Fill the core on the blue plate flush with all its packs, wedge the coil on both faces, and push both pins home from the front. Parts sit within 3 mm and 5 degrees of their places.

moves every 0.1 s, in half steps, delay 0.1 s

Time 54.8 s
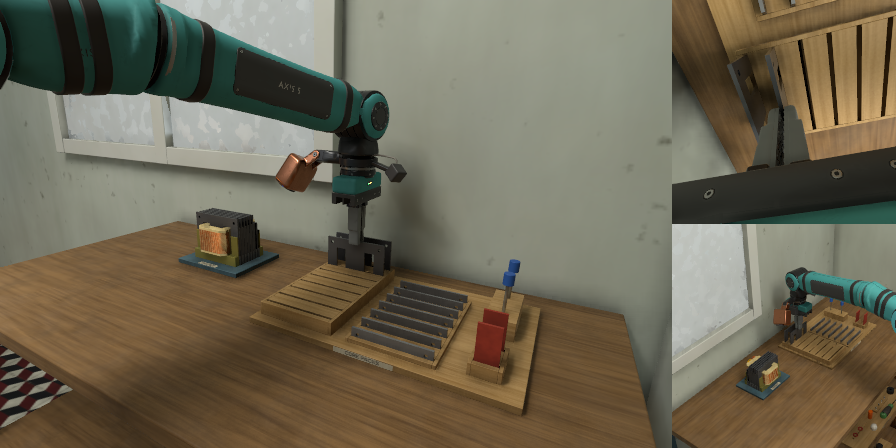C516 R510563432500600500451500413003

R497398500
R488380504
R475378510
R450394523
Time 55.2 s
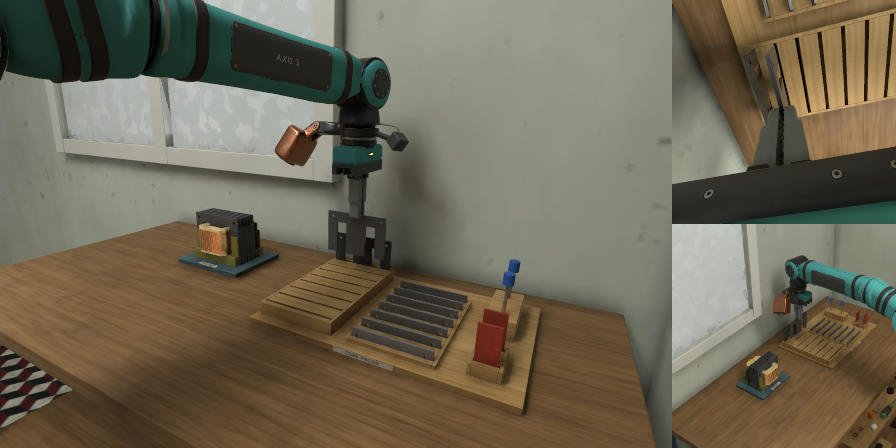C516 R510548432500600500451500413003

R427416535
R405448545
R393472549
R388488552
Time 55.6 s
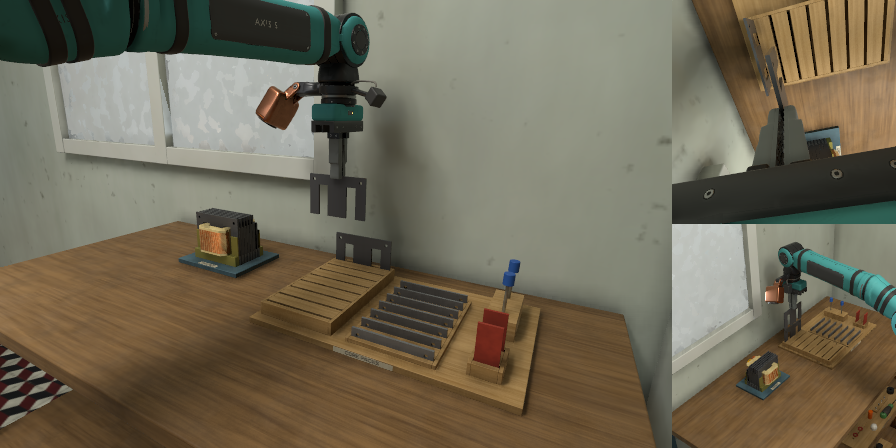C516 R499532438500600500451500413003

R386492554
R386496556
R386496556
R384496555
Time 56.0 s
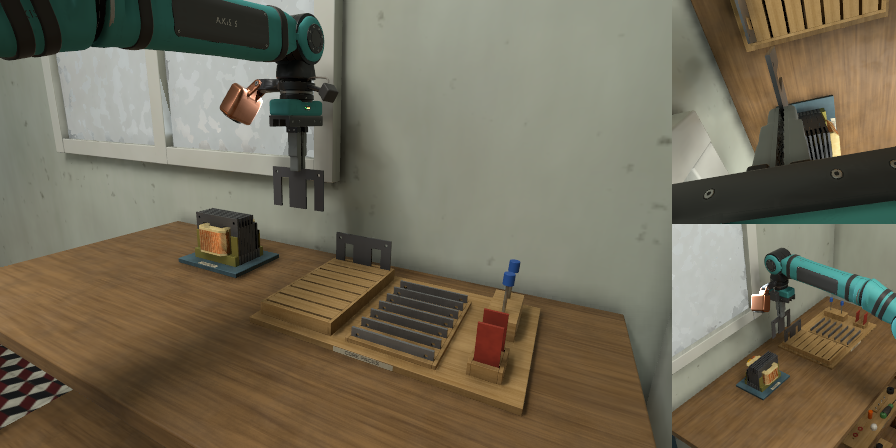C516 R479531448500600500451500413003

R386496554
R386496554
R389498551
R405506545
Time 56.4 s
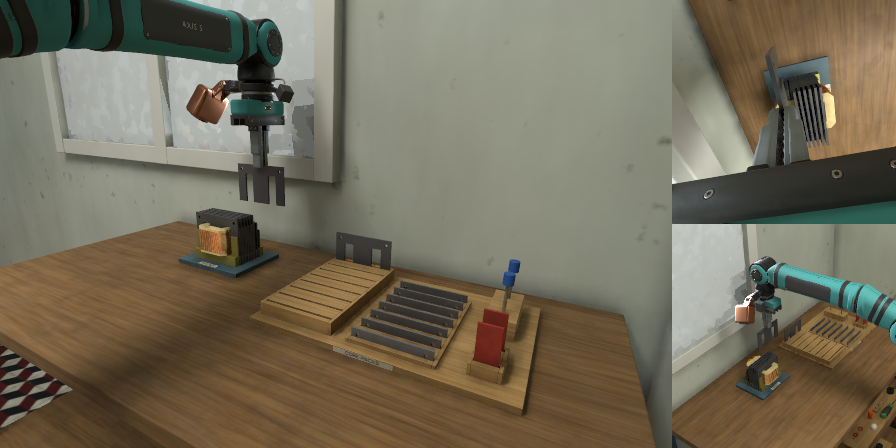C516 R458531458501600500451500413003

R427516535
R457520518
R480518507
R494508499
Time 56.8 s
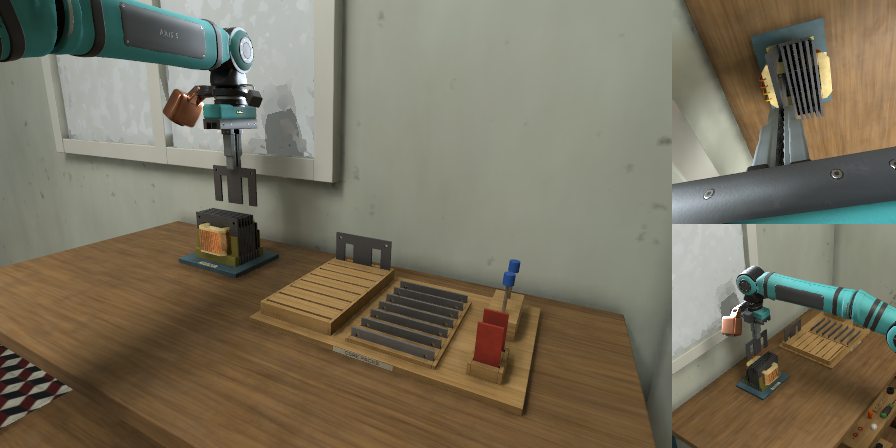C516 R444534465500600500451500413003

hold
hold
hold
R499512498
R498526497
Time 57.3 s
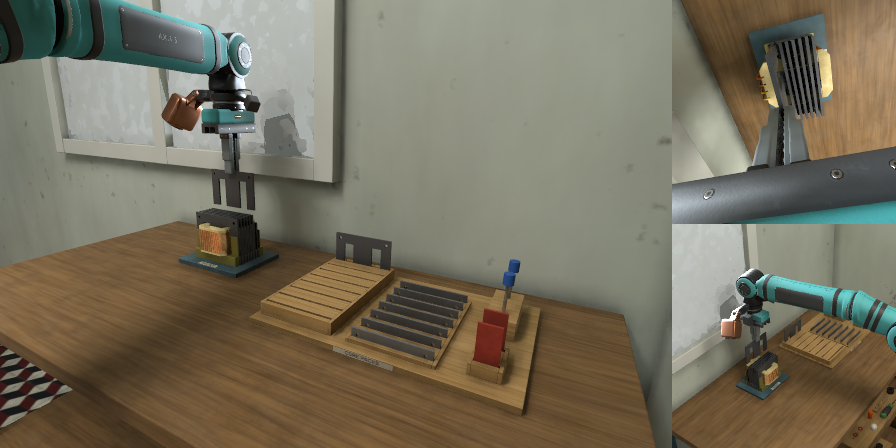C516 R444536465500600500451500413003

R498536497
R498534497
R499528498
R499528498
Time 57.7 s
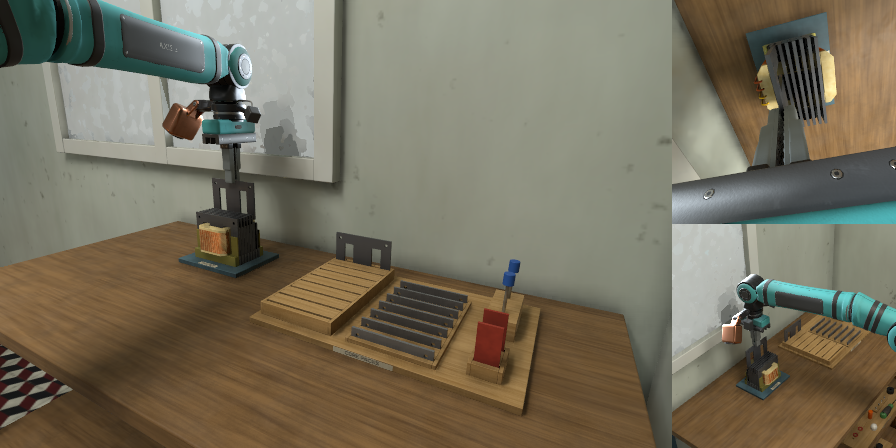C516 R444542465500600500451500413003

R499540498
R498554497
R499556498
R499546498
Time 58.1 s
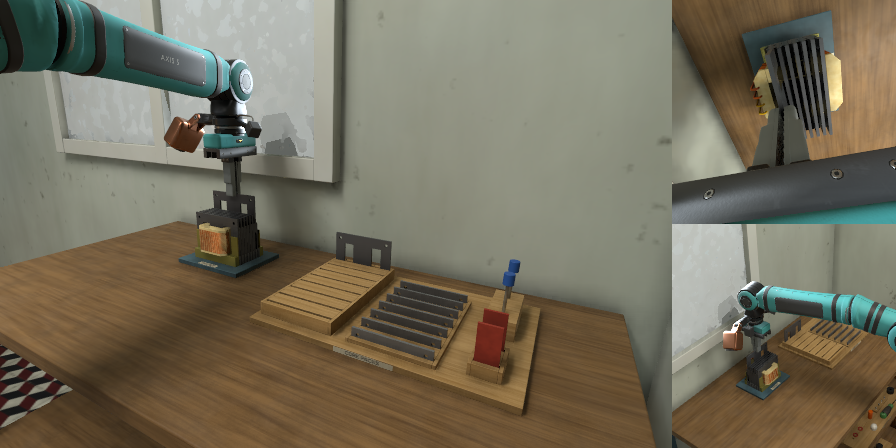C516 R444549465500600500451500413003

R499526498
hold
hold
hold
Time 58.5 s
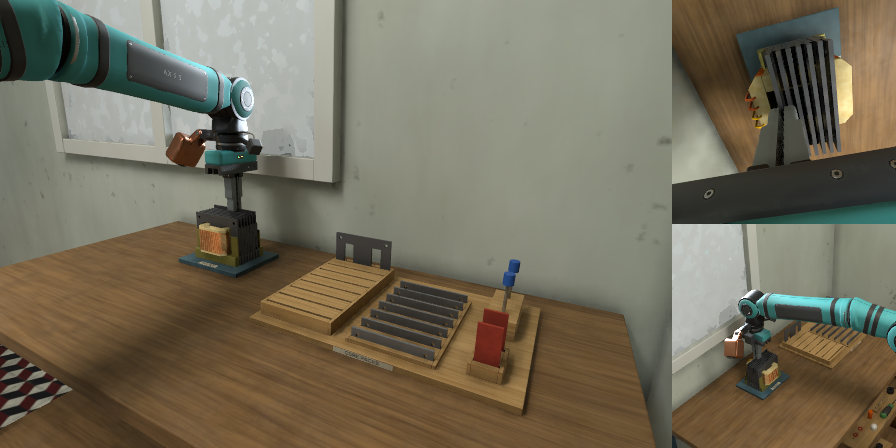C516 R444556465500600500451500413003

R499496498500500500517
hold
hold
R497498500
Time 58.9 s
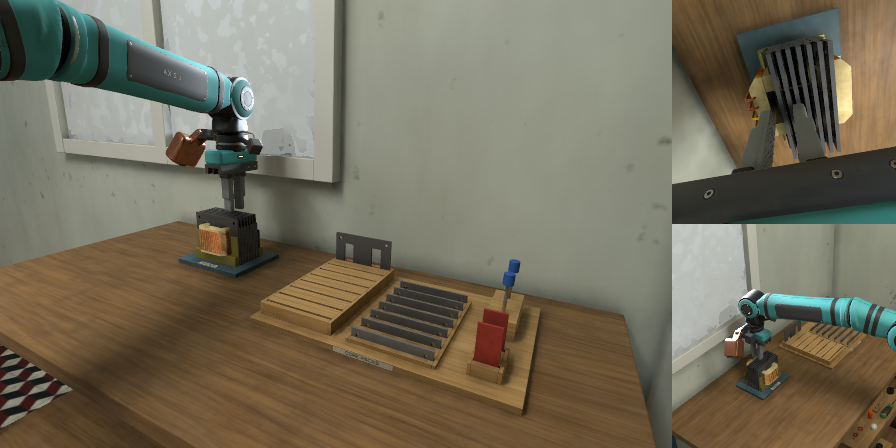C516 R444556465500600500451500413020

R499496498
R504484495
R516472491
R547472479
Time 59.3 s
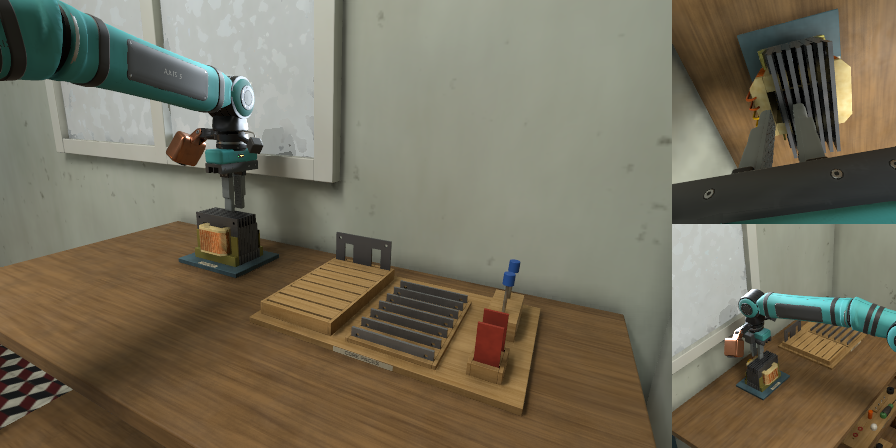C516 R445555465500600500451500413020

R579482466
R604494453
R612498448
R612500440
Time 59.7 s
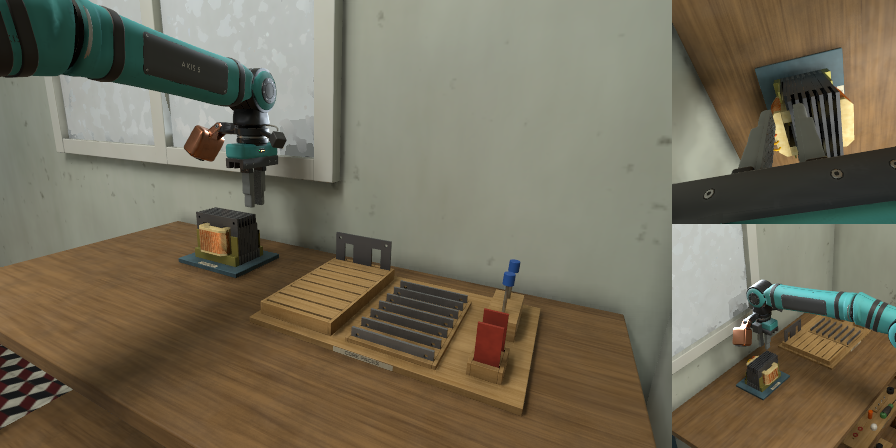C516 R459552459500600500451500413020

R610500437
R609502435
R609502440
R615504448
